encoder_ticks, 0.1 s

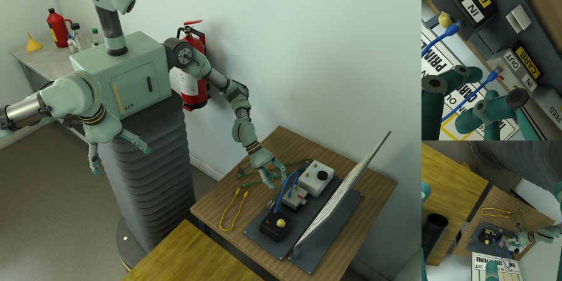R joints 124 51 -92 118 -83 113 111, 338 -186 1278, -15 22 -96, -20 95 25, 142, tips 0 -82 147, 71 41 147, -71 41 147. L joints 9 44 -30 118 23 -69 64, 525 292 906, 81 0 -59, -59 6 -81, 31, tips 0 -29 102, 18 -10 147, -18 -10 146. Torso joints 470. Base. Camera 1003 -361 1890, -58 43 -69, 63 78 -4
3462,2627,1001,3385,1098,3328,3316,142,0,-82,147,71,41,147,-71,41,147,2147,2544,1705,3390,2309,1265,2779,31,0,-29,102,18,-10,147,-18,-10,146,470,0,0,2048

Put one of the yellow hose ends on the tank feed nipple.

3461,2627,1001,3385,1098,3328,3315,142,0,-82,147,71,41,147,-71,41,147,2249,2639,1617,3406,2547,1235,2636,31,0,-29,102,18,-10,147,-19,-10,146,470,0,0,2048
